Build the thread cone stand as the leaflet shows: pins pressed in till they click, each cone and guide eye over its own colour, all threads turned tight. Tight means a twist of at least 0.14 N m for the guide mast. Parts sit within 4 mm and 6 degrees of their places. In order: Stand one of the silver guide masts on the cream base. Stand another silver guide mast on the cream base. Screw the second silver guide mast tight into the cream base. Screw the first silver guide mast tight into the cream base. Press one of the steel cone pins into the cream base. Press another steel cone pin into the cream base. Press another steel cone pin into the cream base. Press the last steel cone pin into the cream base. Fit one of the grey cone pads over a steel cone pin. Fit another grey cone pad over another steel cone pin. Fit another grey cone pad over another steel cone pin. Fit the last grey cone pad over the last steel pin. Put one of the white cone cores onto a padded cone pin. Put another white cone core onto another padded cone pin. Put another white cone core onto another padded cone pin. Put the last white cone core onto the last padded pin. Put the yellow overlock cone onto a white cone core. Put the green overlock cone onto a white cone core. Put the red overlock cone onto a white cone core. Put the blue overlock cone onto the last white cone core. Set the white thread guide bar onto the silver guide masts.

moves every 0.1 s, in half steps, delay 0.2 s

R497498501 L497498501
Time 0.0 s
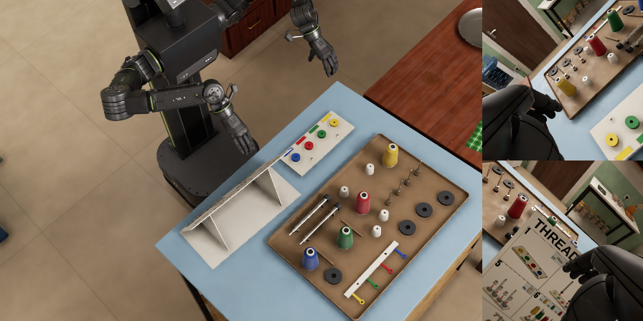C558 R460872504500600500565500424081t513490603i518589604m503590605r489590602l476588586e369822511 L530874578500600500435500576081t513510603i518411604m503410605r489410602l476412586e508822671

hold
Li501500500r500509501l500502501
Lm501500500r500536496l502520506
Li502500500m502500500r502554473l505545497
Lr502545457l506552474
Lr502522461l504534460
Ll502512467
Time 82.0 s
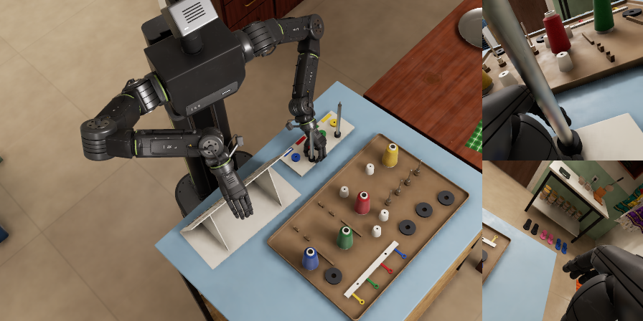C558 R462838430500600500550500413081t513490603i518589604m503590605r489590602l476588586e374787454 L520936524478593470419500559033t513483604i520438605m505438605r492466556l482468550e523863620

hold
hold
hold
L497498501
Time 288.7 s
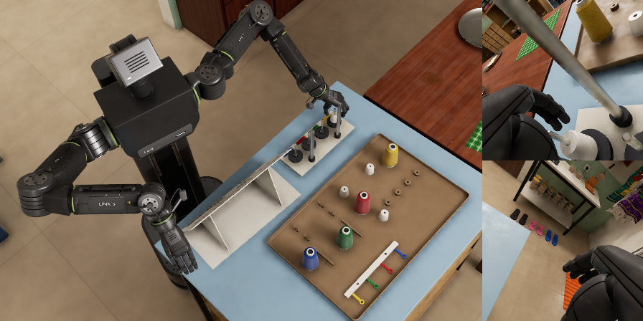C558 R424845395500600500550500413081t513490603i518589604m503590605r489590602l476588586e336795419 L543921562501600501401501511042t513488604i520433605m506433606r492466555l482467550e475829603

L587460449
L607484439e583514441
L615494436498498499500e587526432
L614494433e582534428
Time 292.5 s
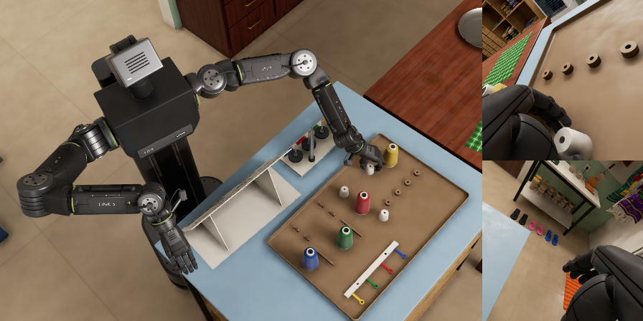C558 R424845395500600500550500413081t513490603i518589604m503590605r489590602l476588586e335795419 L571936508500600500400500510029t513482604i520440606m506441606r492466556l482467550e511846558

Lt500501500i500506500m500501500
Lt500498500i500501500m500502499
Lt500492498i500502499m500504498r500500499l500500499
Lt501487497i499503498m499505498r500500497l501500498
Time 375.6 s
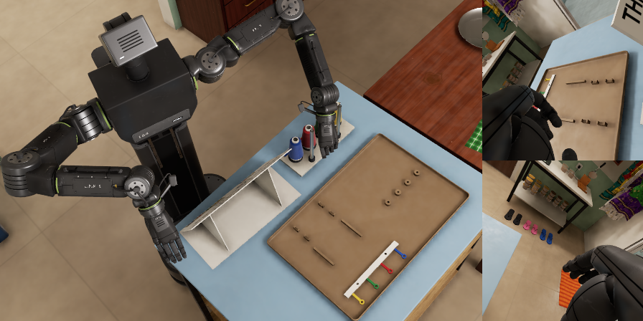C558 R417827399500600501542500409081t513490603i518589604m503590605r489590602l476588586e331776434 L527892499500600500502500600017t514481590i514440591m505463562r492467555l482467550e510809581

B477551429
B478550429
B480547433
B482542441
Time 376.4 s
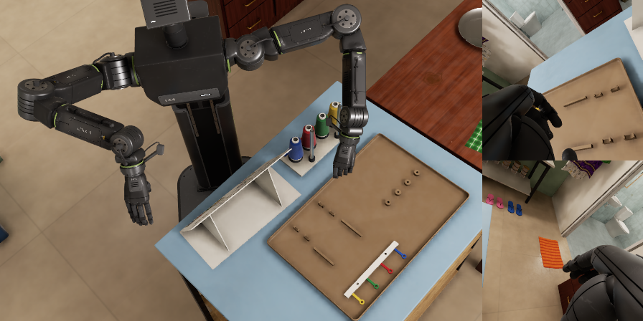C558 R400827425500600500507500400081t513490603i518589604m503590605r489590602l476588586e330776486 L538892479500600499538501593017t514481590i514440591m505463562r492467555l482467550e549809562

hold
hold
hold
hold
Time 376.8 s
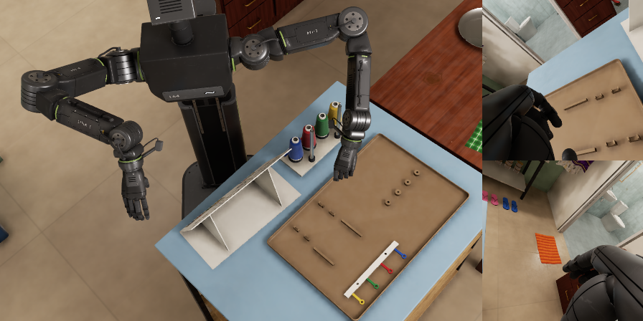C558 R397827426500600500505500400081t513490603i518589604m503590605r489590602l476588586e330776488 L537892477500600500540500592017t514481590i514440591m505463562r492467555l482467550e550809561

hold
hold
hold
hold
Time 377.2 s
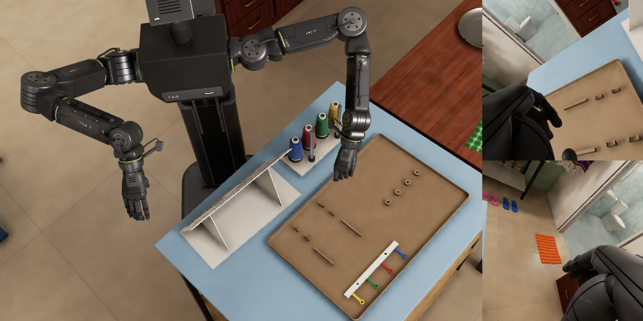C558 R398827427500600500505500400081t513490603i518589604m503590605r489590602l476588586e330776488 L538892478500600499540501592017t514481590i514440591m505463562r492467555l482467550e550809562

hold
hold
hold
L505490487500492500500
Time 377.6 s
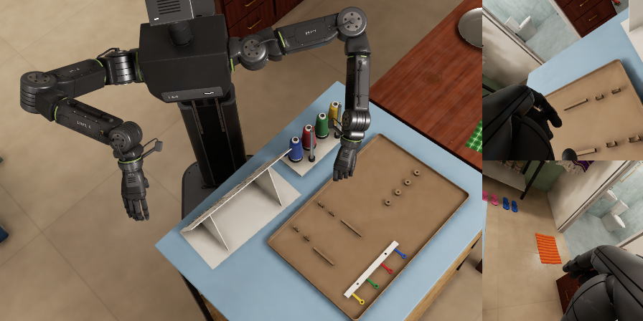C558 R398827427500600500505500400081t513490603i518589604m503590605r489590602l476588586e330776488 L538892478500600499540501592017t514481590i514440591m505463562r492467555l482467550e550809561

L510484467500484500500
L519490443500474500500
L523502425500466500500
L528510419500458500500
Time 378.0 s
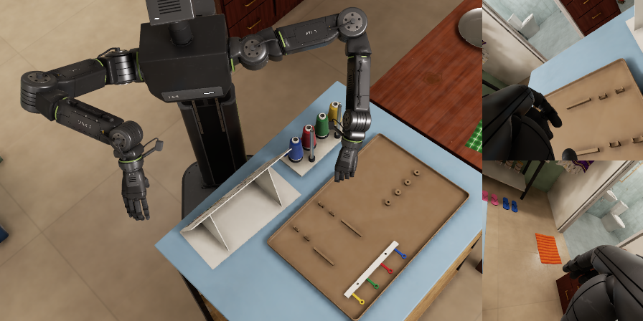C558 R398827427500600500505500400081t513490603i518589604m503590605r489590602l476588586e330776488 L539890474500600500534500594017t514481590i514440591m505463562r492467555l482467550e550810559

L528514419498456499500
L526514422499454497500
L526512424499456497500
L525510426499454497500
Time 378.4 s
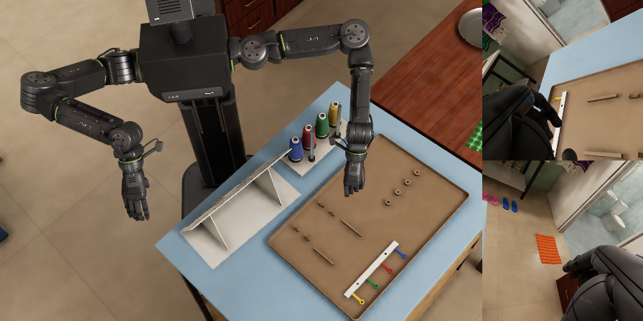C558 R398827426500600500505500400081t513490603i518589604m503590605r489590602l476588586e330776488 L544893460499600500511500599017t514481590i514440591m505463562r492467555l482467550e552815548

L524512428499454497500
L524512428498454499500
L524512428498456499500
L524512428499456497500
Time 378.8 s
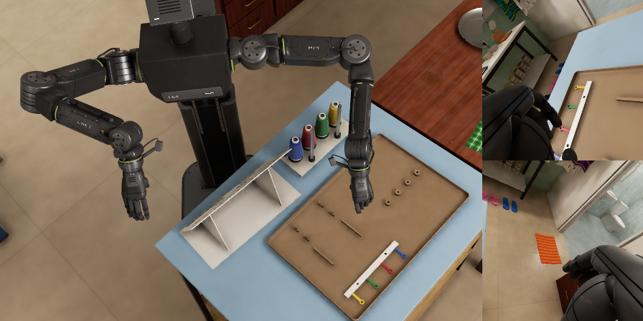C558 R398827427500600500505500400081t513490603i518589604m503590605r489590602l476588586e330776488 L549895447499600501484499599017t514481590i514440591m505463562r492467555l482467550e551822537

L525512426499456497500
L526512424499454497500
L526514422499456497500e465534410
L527514420499458497500
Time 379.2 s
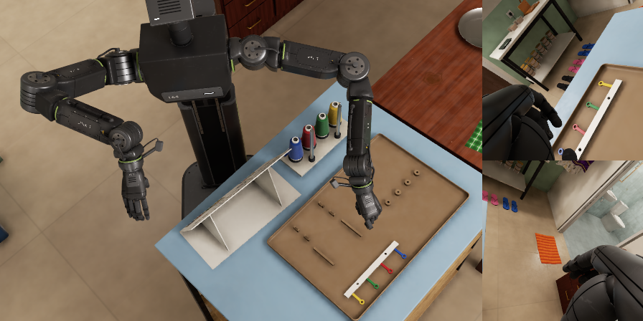C558 R398827427500600500505500400081t513490603i518589604m503590605r489590602l476588586e330776488 L554898434499600500459499591017t514481590i514440591m505463562r492467555l482467550e547829525

L526512422499460497500
L523510432499466497500
L517508447499474497500
L510504467
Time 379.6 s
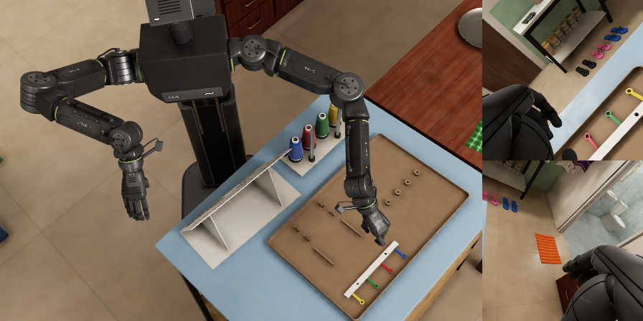C558 R398827427500600500505500400081t513490603i518589604m503590605r489590602l476588586e330776488 L559901421499600500438499578017t514481590i514440591m505463562r492467555l482467550e540834510

hold
L499498497499498497500
hold
hold
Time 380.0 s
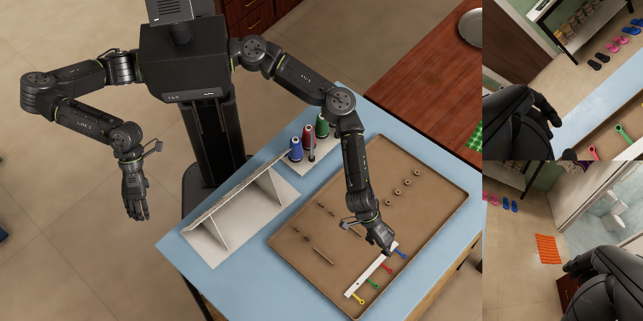C558 R398827427500600500505500400081t513490603i518589604m503590605r489590602l476588586e330776488 L561902415499600500431500573017t514481590i514440591m505463562r492467555l482467550e536835504

R497500501
R497508501e501510496 L497506501e496508494
R497522503e501524498 L499520504e496522494
R497540503e501540496 L499538504e496538494
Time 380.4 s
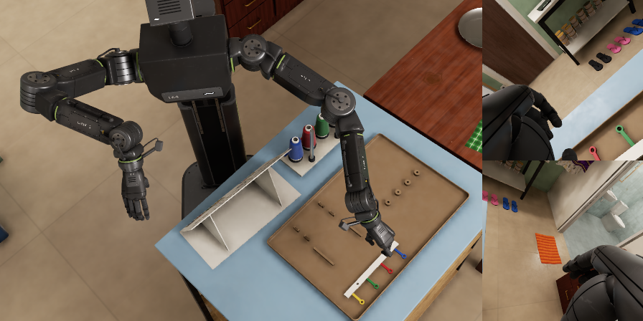C558 R398827427500600500505500400081t513490603i518589604m503590605r489590602l476588586e330776488 L561902415500600500431500572017t514481590i514440591m505463562r492467555l482467550e536836504

R497554503e501550496 L497552503e494552493
R497558501e501554496 L497556501e492556493
R499554502e501552496 L497552501e494554493
R499546502e503550499 L499544502e498548495
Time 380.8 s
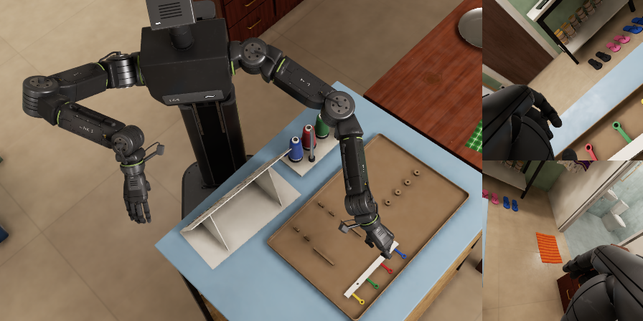C558 R398834427500600500505500400081t513490603i518589604m503590605r489590602l476588586e330784488 L561909415500600500431500572017t514481590i514440591m505463562r492467555l482467550e536843504

R499548504e503552499 L499548504e498552495
R497550503e503554499 L499548504e497554497
R497552503e501554498 L499550504e495554496
R497548501e501550498 L497546501e496550494
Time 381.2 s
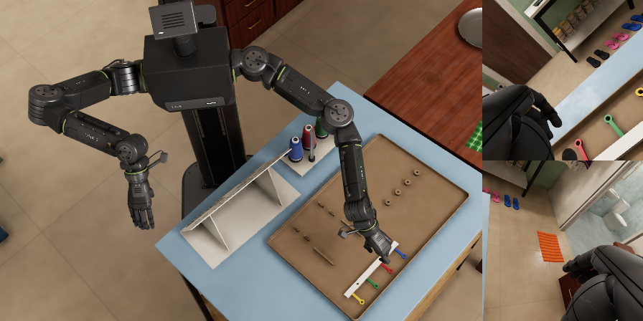C558 R398843427500600500505500400081t513490603i518589604m503590605r489590602l476588586e330792488 L561918415500600500431500572017t514481590i514440591m505463562r492467555l482467550e536852504

R497542501e503548499 L497540501e497548497
R499530504e504542501 L497528501e501542498
R499516504 L499514504
hold
